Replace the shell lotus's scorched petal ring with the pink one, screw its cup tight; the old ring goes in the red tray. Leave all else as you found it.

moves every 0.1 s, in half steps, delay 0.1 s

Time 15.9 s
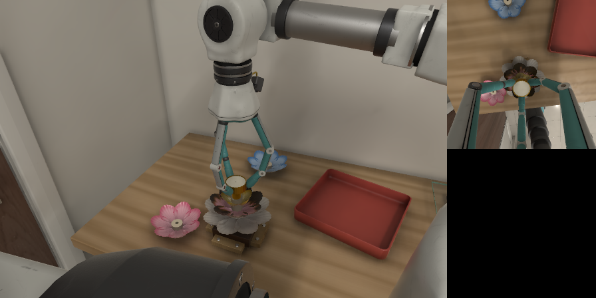C531 R503589366500600500555500416033t500478698i520512699m479513699e580525325

R494498497500352500500
R496498497500352500500
R496498497500350500500
R497498495500350500500
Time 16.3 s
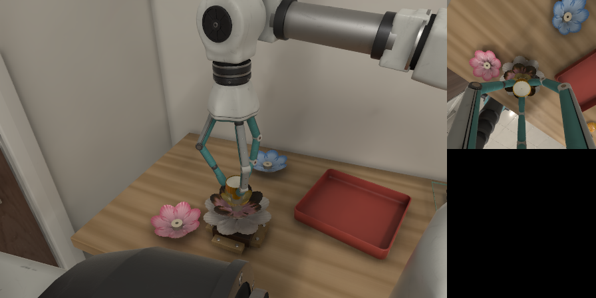C531 R503589366500600500599500483033t500478698i519512699m479513699e580527325

R497498495500350500500t500512497i480489493m521490493
R499498496500350500500e507514497
R498498498500350500500t500514496i478488492m523488492
R498498498500352500500t500513497i479489493m522489493
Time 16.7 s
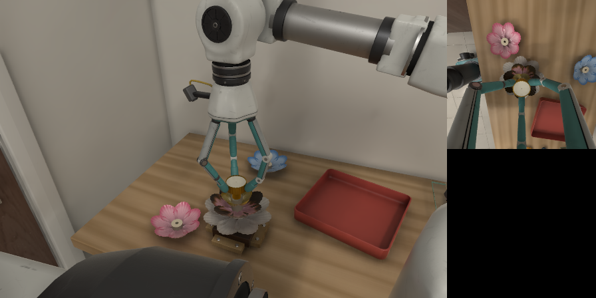C531 R502589366500600500579500561034t500478698i519512699m479513699e580529325

R498498498498352500500
R498496498498352500500e502510498
R498498498500350498500
R498498498500350500500
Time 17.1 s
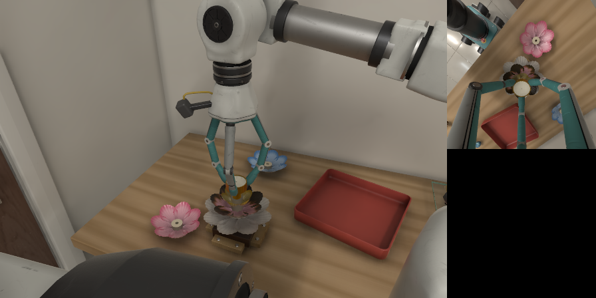C531 R503589365500600500508500600034t500478699i519512699m478513699e580531326

R498498498500360500500
R498498500500402500500
R498498500500446500500
hold
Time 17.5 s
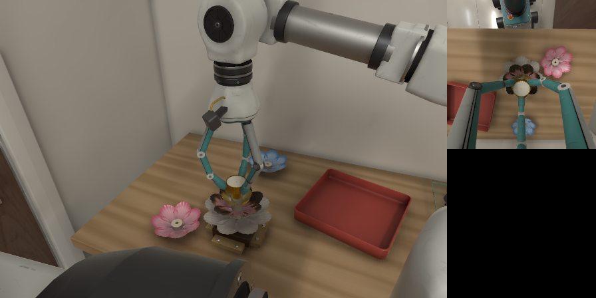C531 R503589365500600500437500578034t500478699i519512699m478512699e580533326

Rm523491492
hold
Rt500512497i480490493m522491493
Rt500506498i490495497m510495497
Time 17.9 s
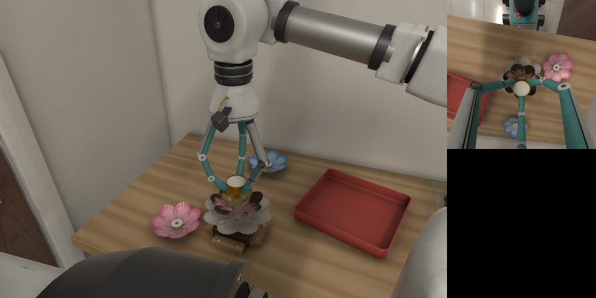C531 R503589365500600500431500572034t500478699i519512699m479513699e580533326

Rt500499500i499500500m499500500
Ri501501500
Rt500499500i501501500m499501500
Rt500498500i502501500m499501500
Rt500497500i502502500m497502500
Rt500497500i503502500
Rt500497500i503501500m499501500
hold
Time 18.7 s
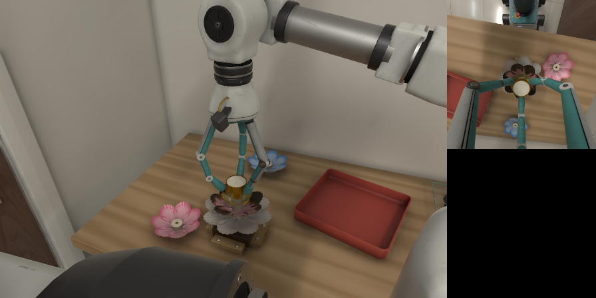C531 R503589366500600500431500572044t500472699i524515700m474515699e580533326

hold
R498498498500528498500i501500500
R496498497500572498500
R496496497500614500500e503488496
R496496499500636500500
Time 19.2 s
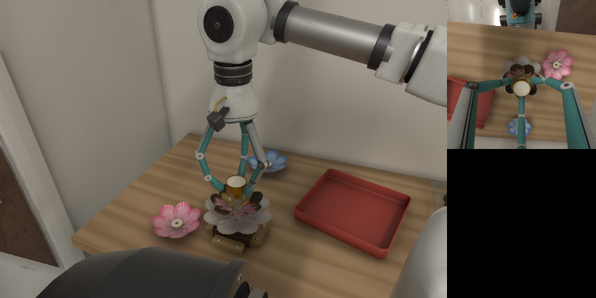C531 R503589365500600500441500581046t500471699i526515700m474515699e580533326

R496496499500646500500
R496498499500648500500
R496498499502648500500
R498498500502648500500
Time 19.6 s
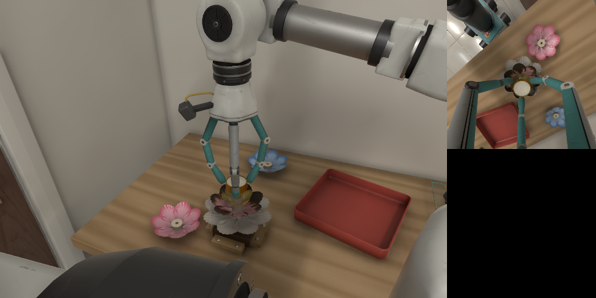C531 R503589365500600500514500599046t500471699i526515700m474515699e580531326

R498498500502650500500e505488495
R498498500500650500500
R496498499500650500500
R496498499500648500500
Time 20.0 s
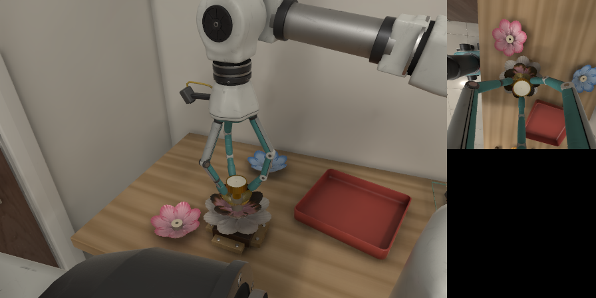C531 R503589366500600500582500557046t500471699i526515700m474515699e580529325

R496498499502648500500
R498498500502648500500e505486493
R500498500500650500500
R500498500500650500500
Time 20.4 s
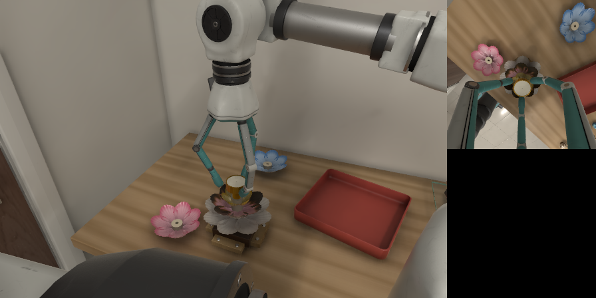C531 R503589366500600500598500478046t500471699i526515700m474515699e580527325

R498498500500650500500
R498498500500648500500
R498498498500648500500e505486493
R498498498500648500500
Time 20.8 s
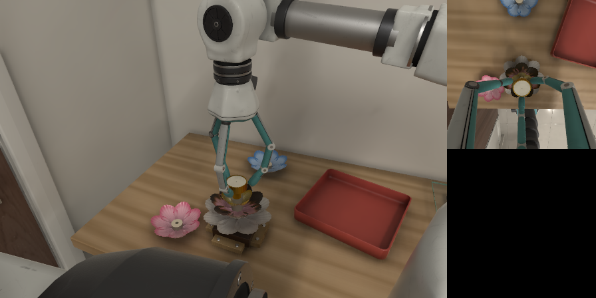C531 R503589366500600500549500413046t500471699i526515700m474515699e580525324

R498498498500648500500
R498498498500650500500
R498498498500650500500e503482492
R498498498500650500500
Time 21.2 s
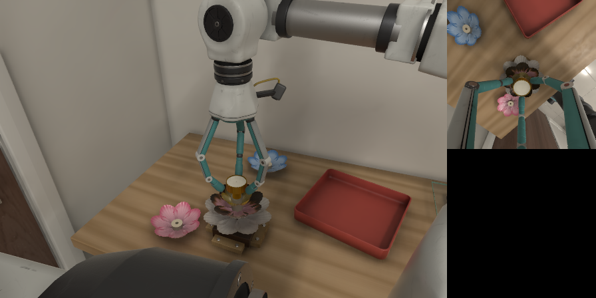C531 R503589366500600500470500405046t500471699i526515700m474515699e581522324

R498498498500648498500
R498496498500648498500
R498498498500648500500
R496498497502648500500e501478492
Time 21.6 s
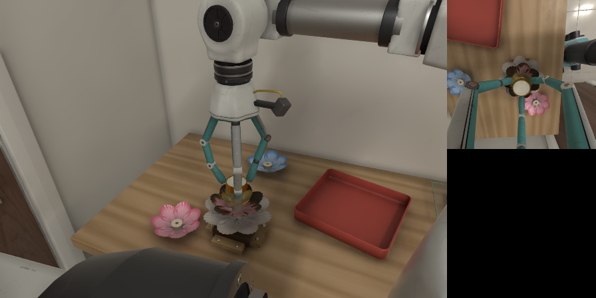C531 R503589366500600500409500458046t500471699i526515700m474515699e580519323

R496498497500620500500
R496498497500576500500
hold
Ri499500500
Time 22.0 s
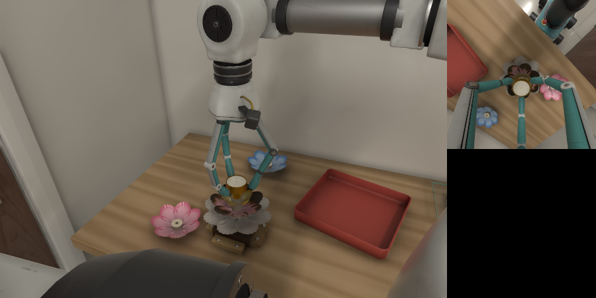C531 R503589366501600500403500526046t500471699i526515700m474515699e580516322

Rt500505500i495497500m505497500
Rt500510500i491495500m509494500
Rt500505499i493496498m507495498
Rt500511496i484491494m516490494
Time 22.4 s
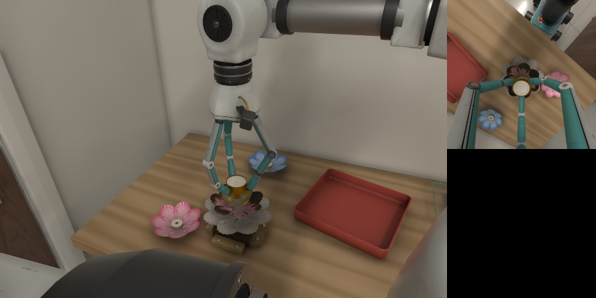C531 R503589366500600500405500531037t500475699i521512700m478513700e580515322

Rt500517494i478487491m524486491
hold
R498496498500472500500t500513496i483490494m518489493
R498496500500428500500t500512497m518489494
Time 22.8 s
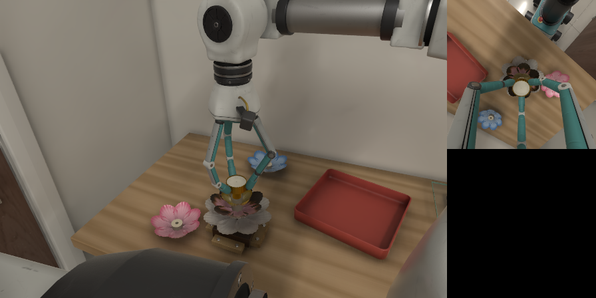C531 R503589366500600500405500531034t500477698i520511699m479512699e580515322

R498496500500386500500
R498498500500362500500
R498498500500354498500
R496498499500352498500e504520503
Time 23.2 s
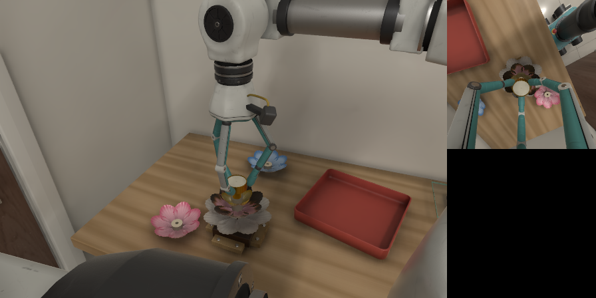C531 R503589366500600500402500481034t500476698i520511699m479512699e581518323

R496496501500352498500
R496498501500352500500
R496498499500350500500
R496498499500350500500
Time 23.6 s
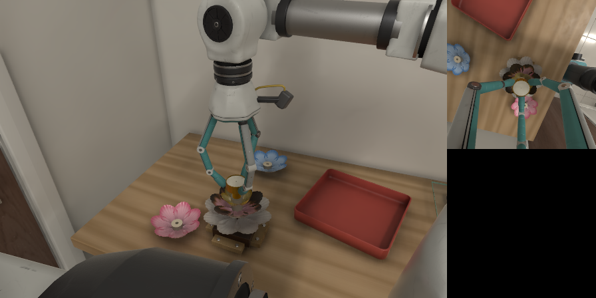C531 R503589366500600500447500415034t500477698i520511699m479512699e580521324

R496498499500350498500e502514502
R494498499500352498500
R494498499500352500500
R494498497500350500500
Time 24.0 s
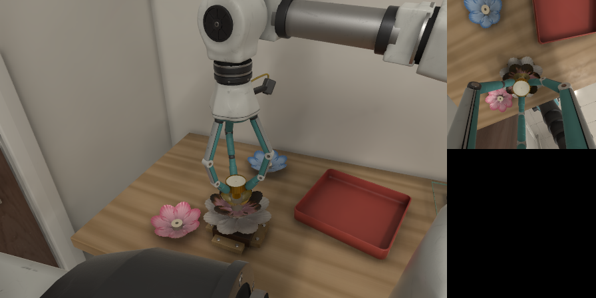C531 R503589366500600500526500404034t500477698i520511699m479512699e580524324

R496498497500350500500t500514496i482490494m519488493
R497498495500350500500t500516495i479488492m522487491e502516500
R497498495500350500500t500518494i477486491m525485490
R496498497500350500500t500519494i475485490m526484489
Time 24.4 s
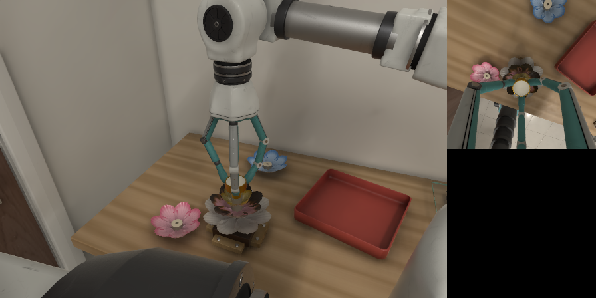C531 R503589366500600500589500454034t500477698i520512699m479512699e580527325

R496498497500352500500t500515496i479487493m522486492
R496498497500352500500t500517495i477486491m524484490e502514500
R496498497500352500500t500511497i484490494m518488494
R496498497500350500500
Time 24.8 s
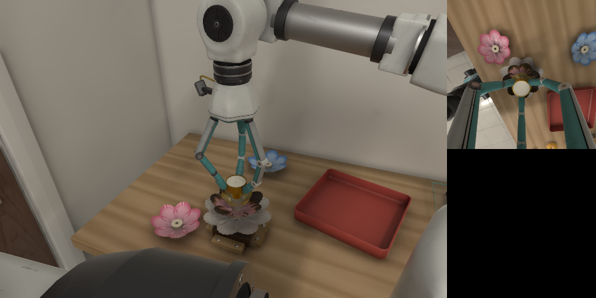C531 R503589366500600500594500534034t500477698i519512699m479512699e580529325

R499498496500350500500
R499498496500350498500t500512497e502510498
R498498498500350498500
R498498498500350498500t500514496i481488493m521487492
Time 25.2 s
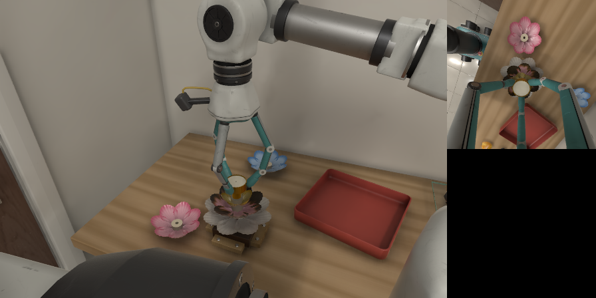C531 R503589366500600500538500592034t500477698i520512699m479512699e580531325

R498498498498352500500t500512497i484489495m518489494
R500498498498352500500
R498498498498380500500
R498498498500424500500i484489494
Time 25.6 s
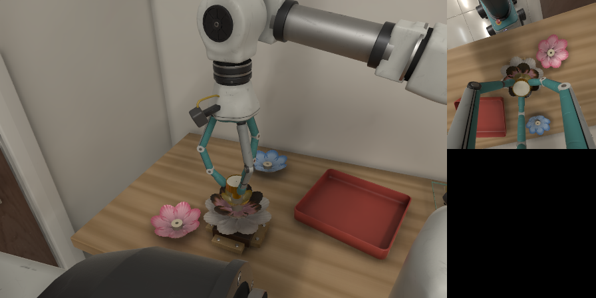C531 R503589366500600500458500591034t500477698i519512699m479512699e580532326

Rt500514496i481488493m521487492
Rt500517495i479486491m524486490
hold
Rt500516495i479486492m524486491
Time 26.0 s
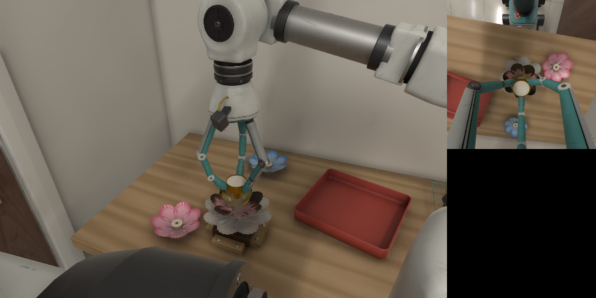C531 R503589366500600500431500572034t500477698i519512699m479512699e580533326

Rt500512497i485490495m517490494
Rt500503499i496497499m505497499
Rt500499500i501500500m499500500
Rt500498500i501501500m499500500
Rt500498500i501501500m499501500
Rt500498500i502501500m499501500
Rm499501500
hold
R498498500500510500500t500499501i502501500m499500500
R496498499500550500500t500498501i503501500m499500500e503490496
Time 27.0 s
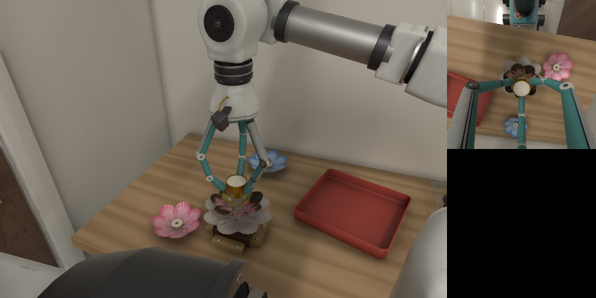C531 R503589365500600500431500572041t500473698i523514699m476514699e580533326

R496498499500594500500t500498501
R496496497500628500500
R496496497500642500500t500499500m499501500
R496498497500646500500t500499500
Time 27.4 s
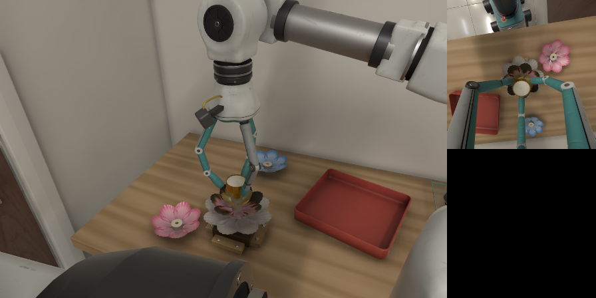C531 R503589366500600500464500593045t500471699i525515699m475514699e580532326

R496498499500648500500
R496498499500648500500
R498498500500650500500e503488496
R498498500500650500500
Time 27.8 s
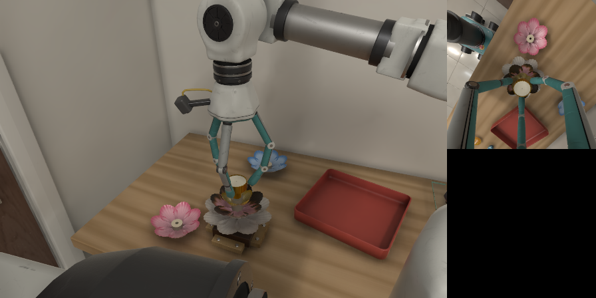C531 R503589365500600500543500590046t500470699i526515699m474515699e580531325

R498498500502650498500
R496498499500648500500
R496498499502648500500
R498496500500648500500e503486494
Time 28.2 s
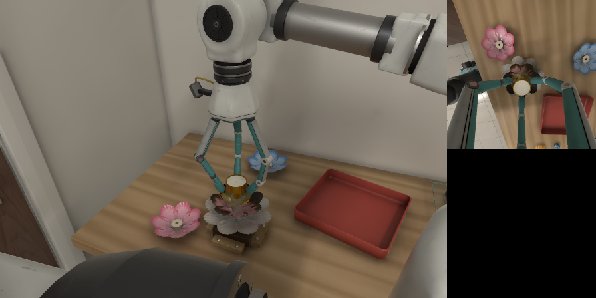C531 R503589366500600500596500529046t500470699i526515699m474515699e580528325

R498498500500648500500
R498498500500648500500
R498498500500650500500
R498498500500650500500
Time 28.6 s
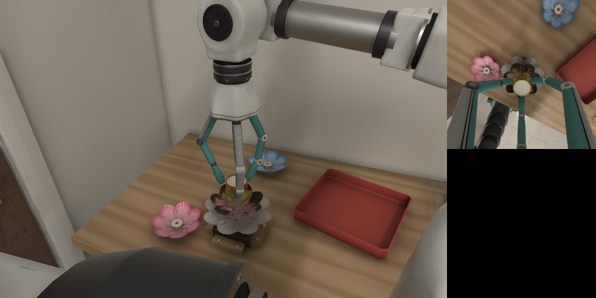C531 R503589366500600500586500449047t500470699i526515699m474515699e580526325

R498498498500650500500e503486494
R498498498500648498500
R498498498500648498500
R498498498500648500500
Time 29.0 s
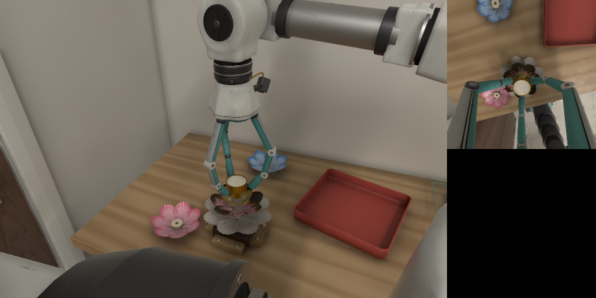C531 R503589366500600500521500402047t500470699i526515699m474515699e581524324

R498498500502650500500e503482492
R498498498502650500500
R498498498500650500500
R498496498500648500500
